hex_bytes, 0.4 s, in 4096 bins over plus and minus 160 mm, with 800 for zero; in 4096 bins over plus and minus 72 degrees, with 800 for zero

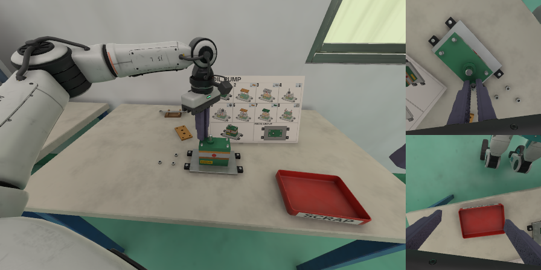R 370 156 112, -1 100 0, -92 -1 40, 128. L -1 305 386, 0 100 0, -64 0 -77, 12. Base. Head 24 38. Camera 429, 0 62 78, 100 0 0

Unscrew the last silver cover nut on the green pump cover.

8008008008008008000008028007FC8037FD2A6FFF800800800800800
